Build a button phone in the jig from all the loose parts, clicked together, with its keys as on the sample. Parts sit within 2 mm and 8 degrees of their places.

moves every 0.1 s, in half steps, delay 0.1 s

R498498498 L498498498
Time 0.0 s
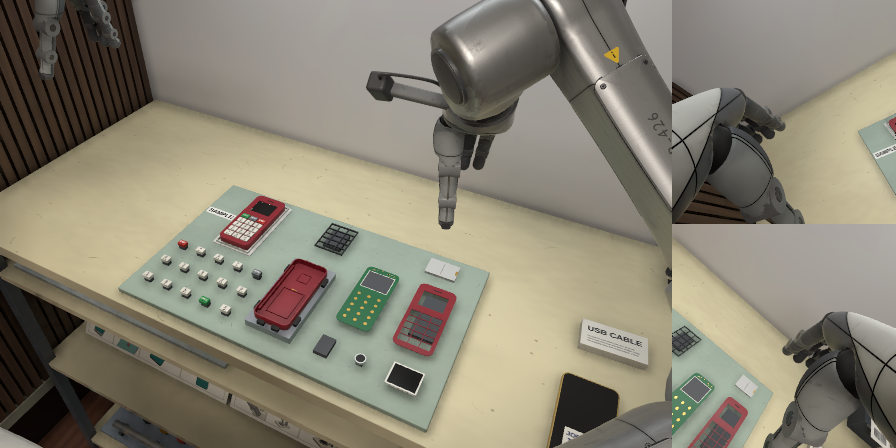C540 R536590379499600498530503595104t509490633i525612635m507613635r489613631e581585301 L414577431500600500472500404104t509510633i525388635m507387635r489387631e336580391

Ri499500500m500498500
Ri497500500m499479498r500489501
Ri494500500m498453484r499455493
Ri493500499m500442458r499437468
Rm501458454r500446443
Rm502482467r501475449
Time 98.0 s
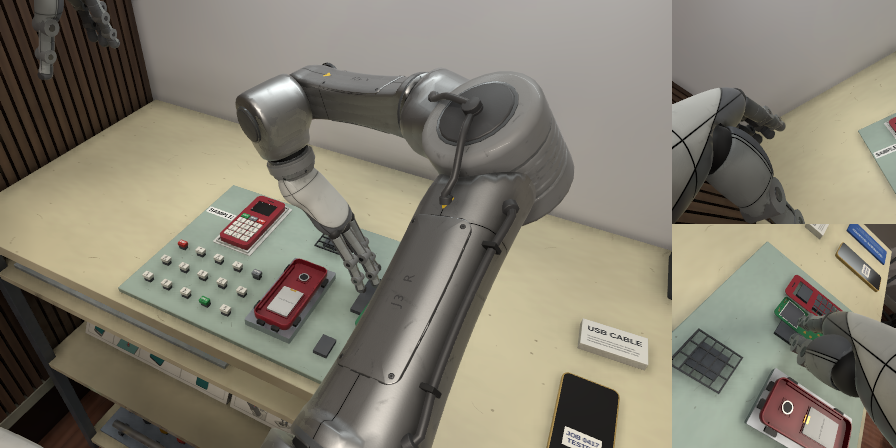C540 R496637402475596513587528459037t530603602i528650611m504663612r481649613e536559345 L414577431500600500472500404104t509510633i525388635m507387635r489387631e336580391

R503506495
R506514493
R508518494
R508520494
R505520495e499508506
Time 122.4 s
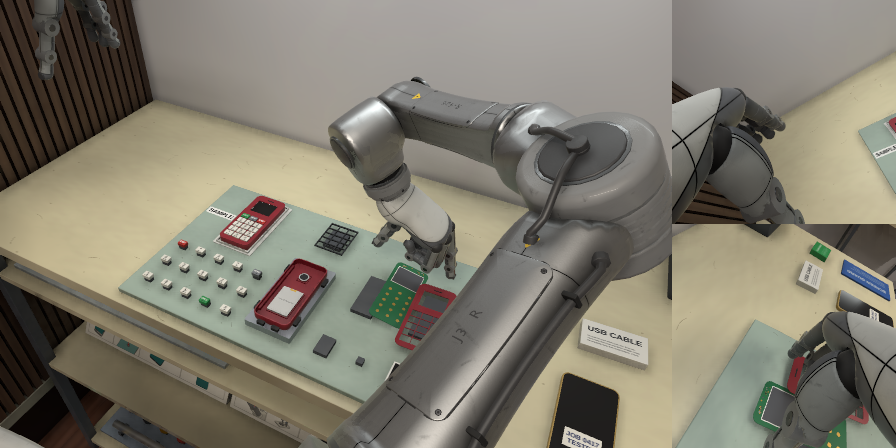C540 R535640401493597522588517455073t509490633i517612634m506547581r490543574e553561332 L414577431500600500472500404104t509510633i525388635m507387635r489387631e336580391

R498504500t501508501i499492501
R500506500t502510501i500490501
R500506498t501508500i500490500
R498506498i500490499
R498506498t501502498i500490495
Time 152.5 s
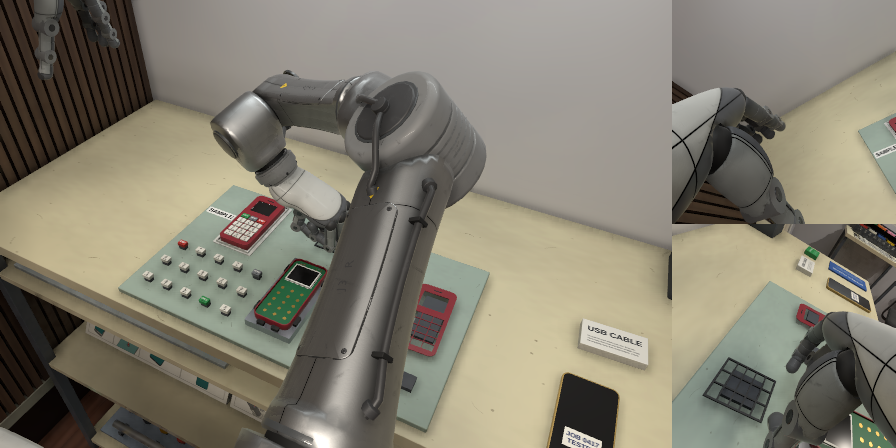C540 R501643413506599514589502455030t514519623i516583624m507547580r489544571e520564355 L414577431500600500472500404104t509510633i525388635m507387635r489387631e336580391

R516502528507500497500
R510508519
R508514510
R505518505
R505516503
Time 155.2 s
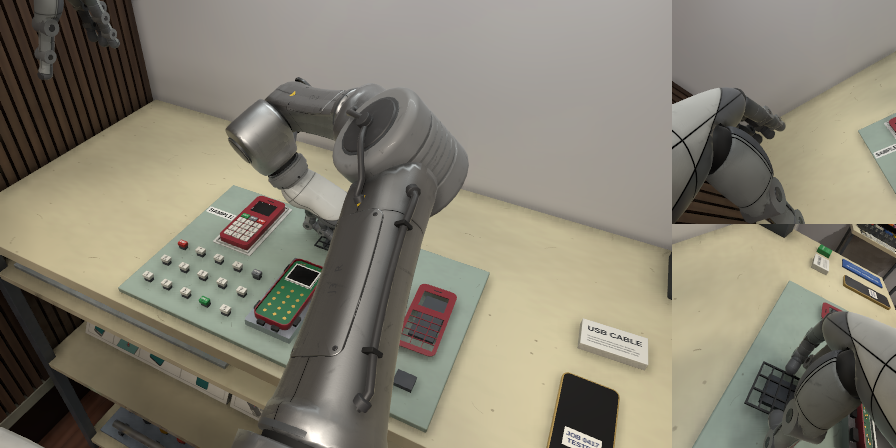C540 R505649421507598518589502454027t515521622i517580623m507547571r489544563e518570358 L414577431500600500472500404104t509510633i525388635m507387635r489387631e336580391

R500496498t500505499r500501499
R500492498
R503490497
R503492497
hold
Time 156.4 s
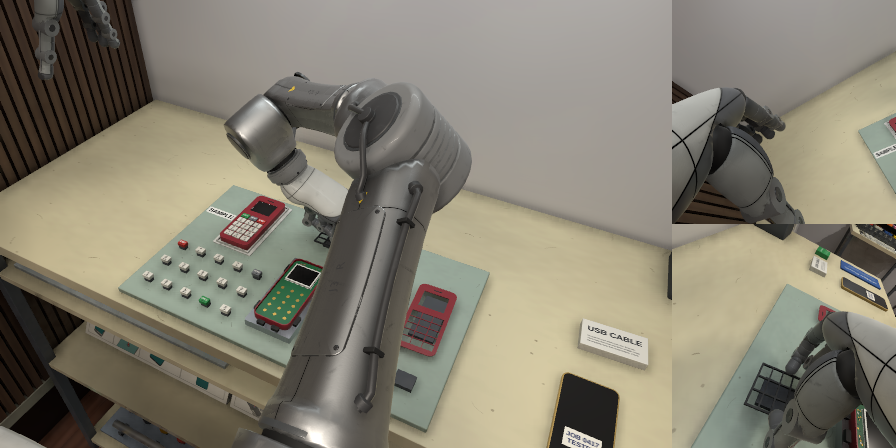C540 R504646420507598519589502454027t515521622i517580623m507548570r489546562e518567357 L414577431500600500472500404104t509510633i525388635m507387635r489387631e336580391

R494478482
R490488473
R484498462500500500500
R482498455
R479498450502502498500
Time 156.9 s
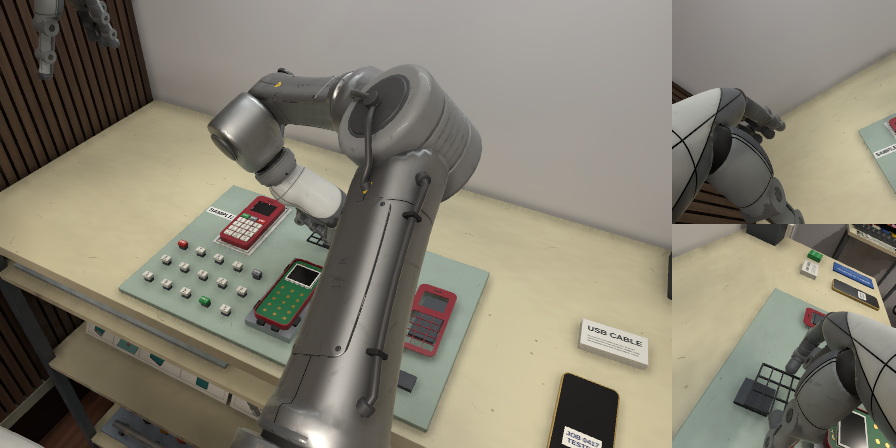C540 R501642414509597523589502455027t515521622i517580623m507548570r489546562e519562355 L414577431500600500472500404104t509510633i525388635m507387635r489387631e336580391

R477498448
R474500445
R474500445
R474500445500500500500
R472500444
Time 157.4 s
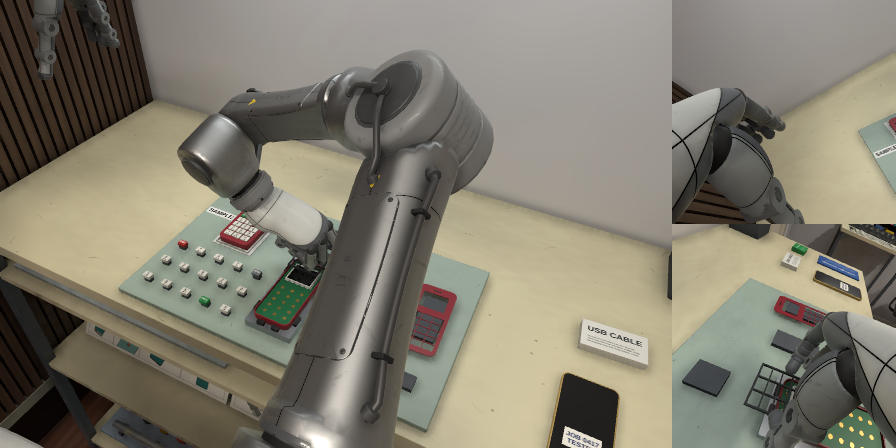C540 R494642400510596524589502454027t515521622i517580623m507548570r489546562e520558352 L414577431500600500472500404104t509510633i525388635m507387635r489387631e336580391

R473500447500500498500e488488497
R477498450
R480498454
R482500461
R486502472
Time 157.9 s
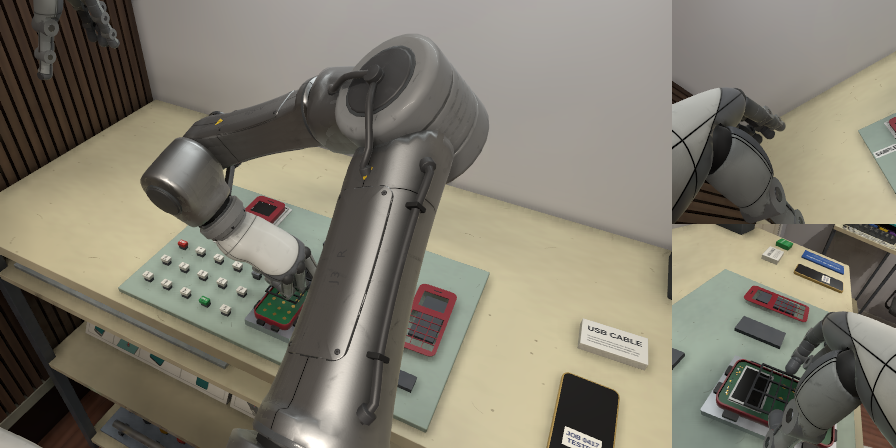C540 R487642386512596526589501454027t515521622i517580623m507548570r489546562e518554351 L414577431500600500472500404104t509510633i525388635m507387635r489387631e336580391

R492504482
R496506489
R498504491
R498502491
hold
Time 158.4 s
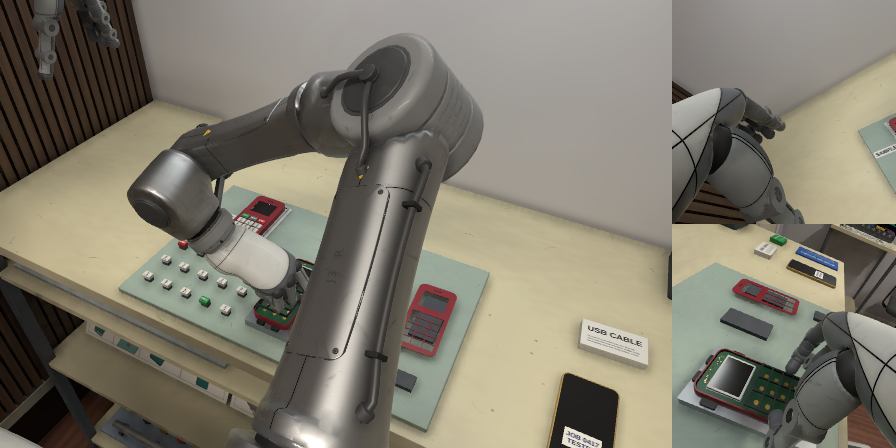C540 R485643382511596525589501454027t515521622i517580623m507548570r489546562e517554351 L414577431500600500472500404104t509510633i525388635m507387635r489387631e336580391

hold
hold
R502502498
R505504497502500498500
R505504497
R503504497502498500500
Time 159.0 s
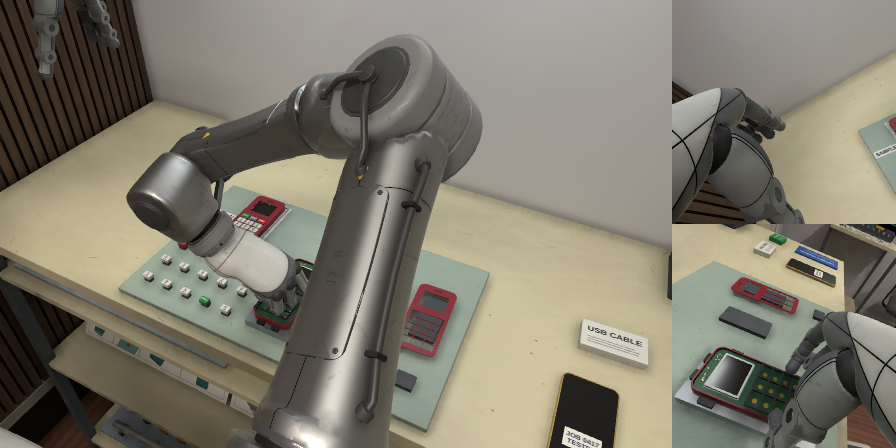C540 R485644382512596525589501454027t515521622i517580623m507548570r489546562e517555351 L414577431500600500472500404104t509510633i525388635m507387635r489387631e336580391

hold
hold
hold
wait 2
R502498498
hold
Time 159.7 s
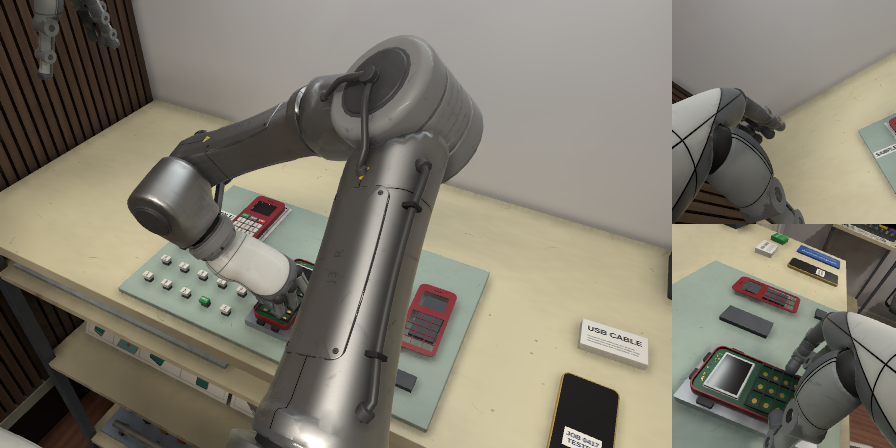C540 R485645381511596526589502455027t515521622i517580623m507548570r489546562e517555351 L414577431500600500472500404104t509510633i525388635m507387635r489387631e336580391

hold
hold
hold
R498500498
Rt500505499i501495499
Rt500505500
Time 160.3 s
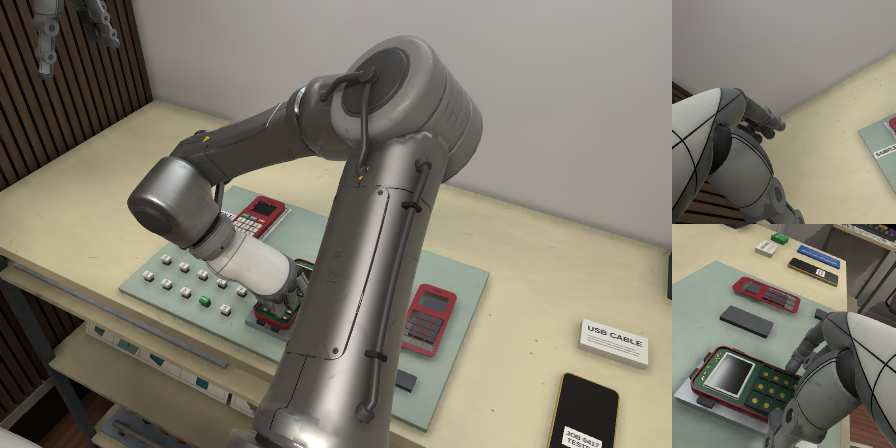C540 R485645382512596526589502455027t515521622i517581624m507548570r489546562e517555351 L414577431500600500472500404104t509510633i525388635m507387635r489387631e336580391

Rt500504500
Rt500504499
Rt499503499i500496499
Rt500501500i500499500
Rt500500501i500501500
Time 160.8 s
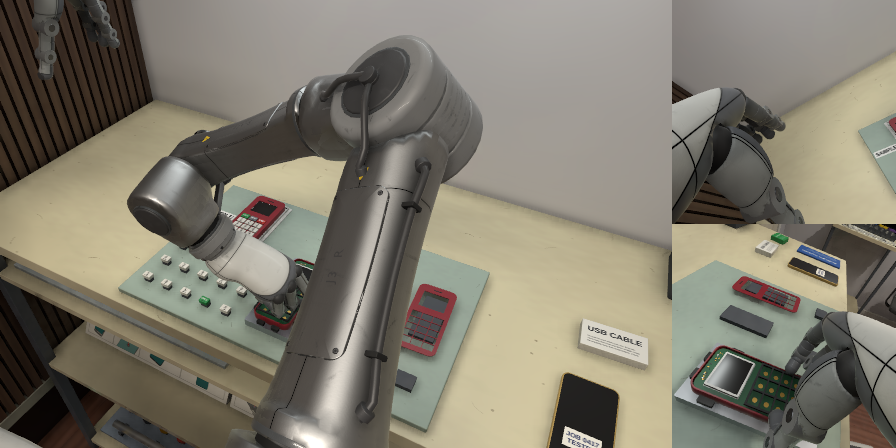C540 R485645382511596526589502455027t515521622i517581624m507548570r489546562e517555351 L414577431500600500472500404104t509510633i525388635m507387635r489387631e336580391

R503498497496500501500t500499500
R502496498491500504500t500498500i500501500
R502494498488500508500i500501500
R502492498488498508500m500499503r500499503
R502492500488498508500m500499506r500499505
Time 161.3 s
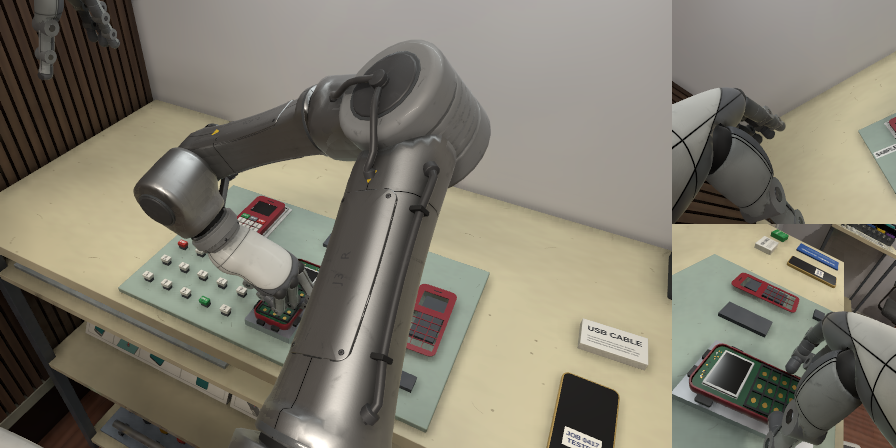C540 R485644382508598519589502455029t515519622i517582624m507548570r489546562e519556351 L414577431500600500472500404104t509510633i525388635m507387635r489387631e336580391

R502494500490500506500m500499507r500498507
R502496498495500503500m500500506r500499506
R500498498498500502500m500500504
Rr500500502
hold
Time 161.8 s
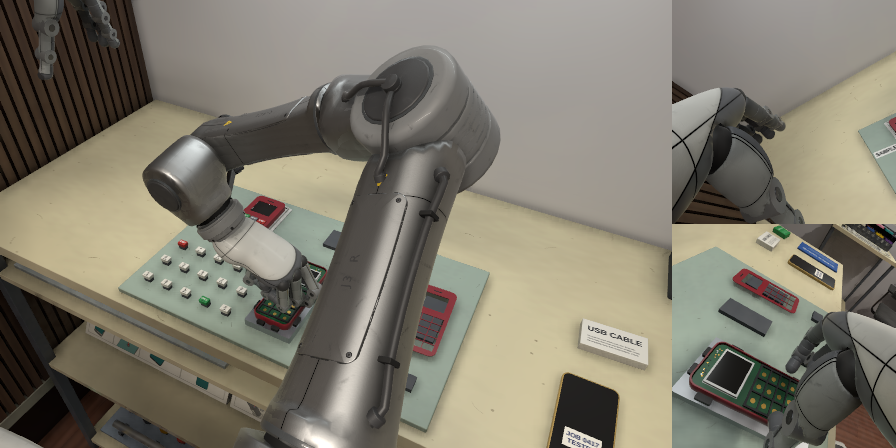C540 R485643382504599513589502455029t515519622i517582624m507547579r489544570e521557351 L414577431500600500472500404104t509510633i525388635m507387635r489387631e336580391

R503500497500498500500t500501500i500498500m500500501r500500501
R503500497500490500500t501505500i500495500
R501500496500482500500t501508500i500491500
R501498496498476500500t502510500i501490500
R501498496496472501500t502510500i502489500e501490494
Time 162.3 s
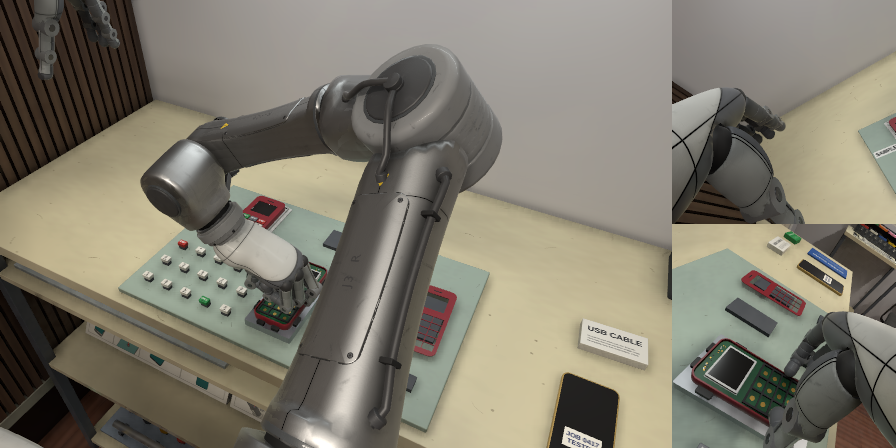C540 R485644382503599513593502464020t515525622i517575624m507547580r489544571e522556351 L414577431500600500472500404104t509510633i525388635m507387635r489387631e336580391

R503500497498468502500t502511500i501495500
R503502495498466502500t501504500i501495500
R503500495496466501500t501504500i500496500
R503498497496466499500t500504499i500494498m500500499r500500499
R501500496498466500500t500501500i500499500m499500500r499500500
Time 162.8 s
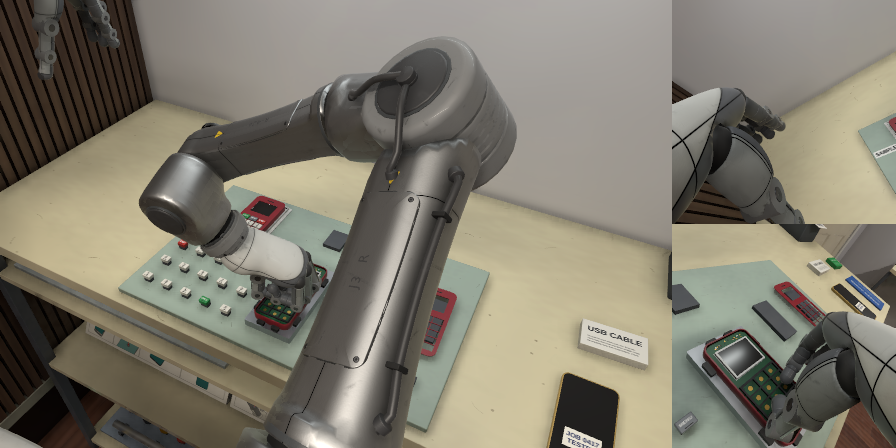C540 R485644381499600509600502495004t517536622i519566624m507547580r489544571e524554348 L414577431500600500472500404104t509510633i525388635m507387635r489387631e336580391

R501500496498470502500t500503499i500497499r500500499
R503500497498474502500t500499501i500501501m500500501r500500501
R503500497498480500500
R500502498500488500500
R500504498
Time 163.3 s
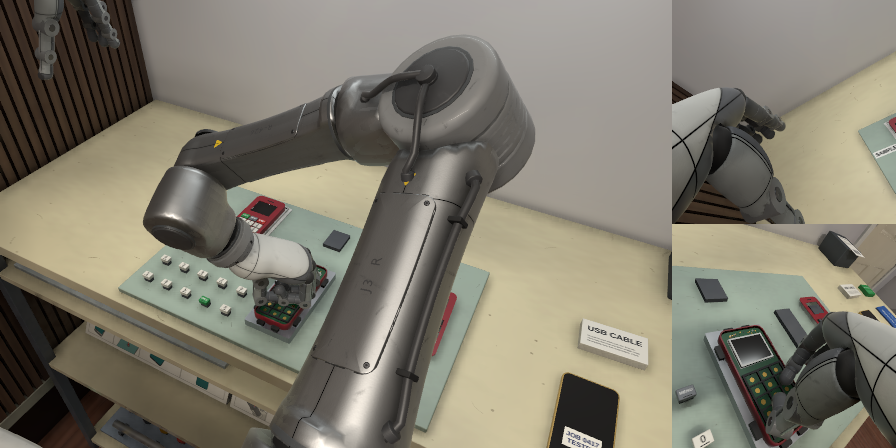C540 R486645381497600506598502519002t517537622i519565624m507547580r489544572e527553346 L414577431500600500472500404104t509510633i525388635m507387635r489387631e336580391

hold
R501502496
R501504496
R502504498
R502506498
R500508498i499500501
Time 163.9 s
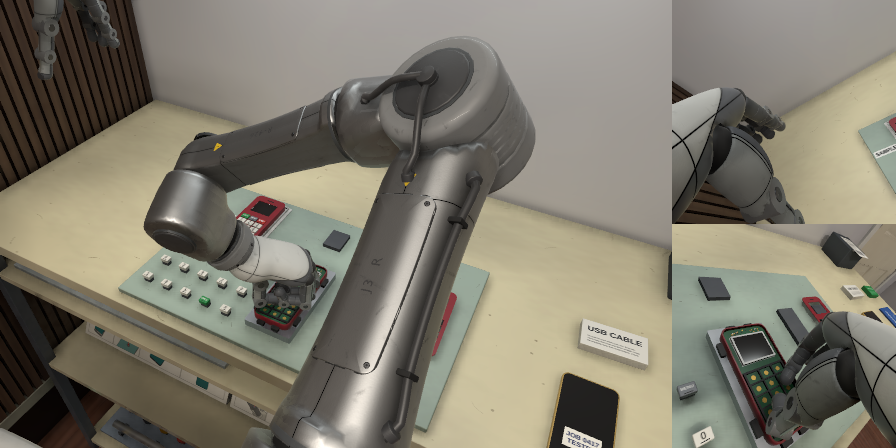C540 R485645381497600507598502520003t517537622i519564623m507547580r489544572e527553346 L414577431500600500472500404104t509510633i525388635m507387635r489387631e336580391

Rt500501500
hold
hold
R500498498
R500488498
R498482500
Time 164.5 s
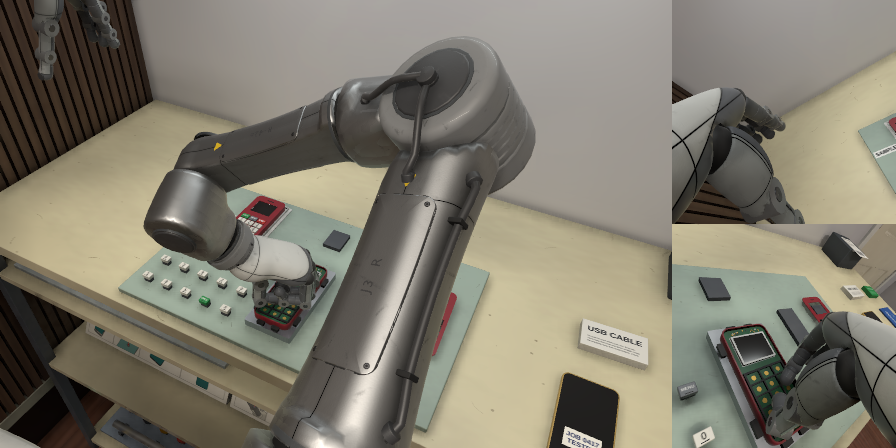C540 R485645381497600506598502520002t517537622i518565624m507547580r489544572e527553346 L414577431500600500472500404104t509510633i525388635m507387635r489387631e336580391

R496480499
R490486500500492500500
R484494500502482502500
R476500499502476502500
R472502498503474503500i500499499e489494502
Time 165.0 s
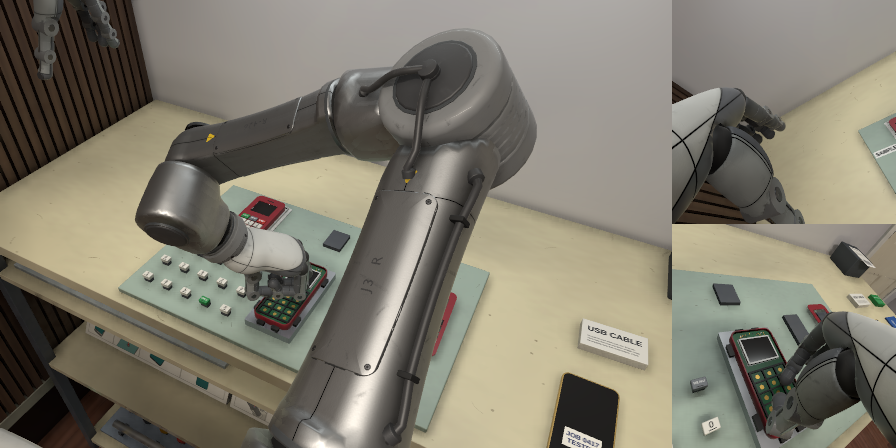C540 R482642382495600507596503529002t517537622i518565624m507547580r489544572e527551345 L414577431500600500472500404104t509510633i525388635m507387635r489387631e336580391

R469500499503470503500
R469498501503468503500
R467498501503466503500
R465500500505464503500
R465500500505464503500
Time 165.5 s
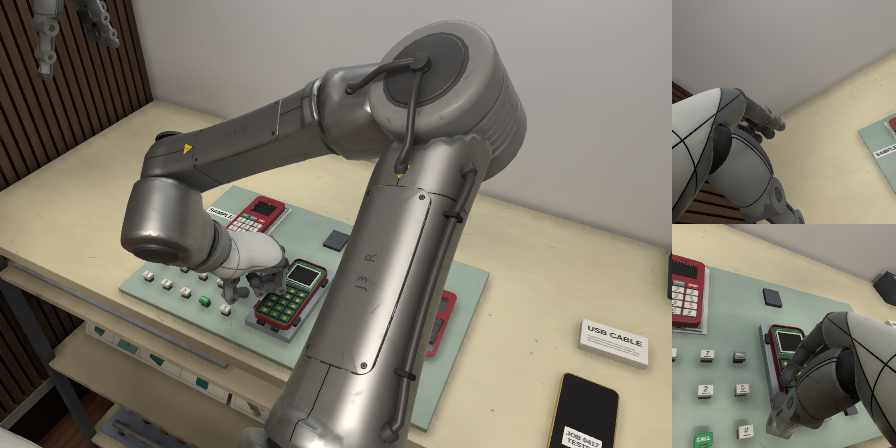C540 R473642383491599507583503556002t517537622i519564624m507547580r489544572e524550345 L414577431500600500472500404104t509510633i525388635m507387635r489387631e336580391

R463498500503464503500
R465498500503464503500
R467500501503466503500
R469500501503470505500
R473500500503472505500
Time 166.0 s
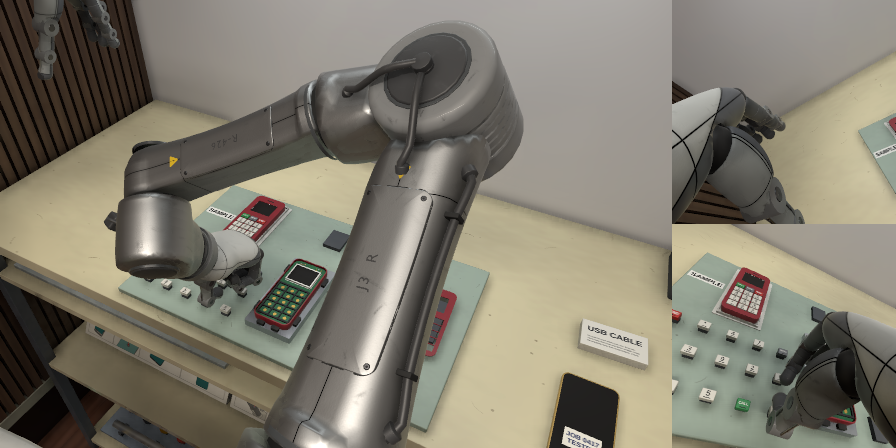C540 R463643384487599506559503580002t517537622i519564624m507547580r489544572e524550345 L414577431500600500472500404104t509510633i525388635m507387635r489387631e336580391

R478498499503474503500t500501500i500499500e505500497
R482498498503480503500
R488504499502490502500
R494512501
R494516501
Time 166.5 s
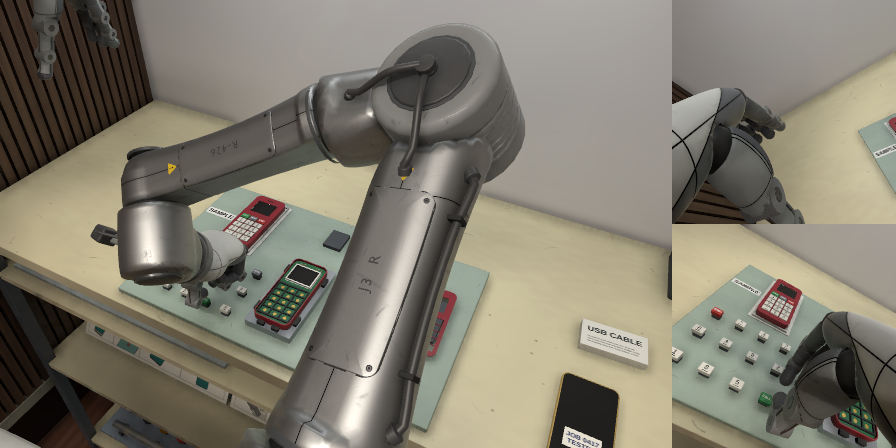C540 R457644384484599505545502589001t518538622i519564624m507547580r489544572e525550345 L414577431500600500472500404104t509510633i525388635m507387635r489387631e336580391

R494516499
R497510497
hold
hold
R500502498
R498506498
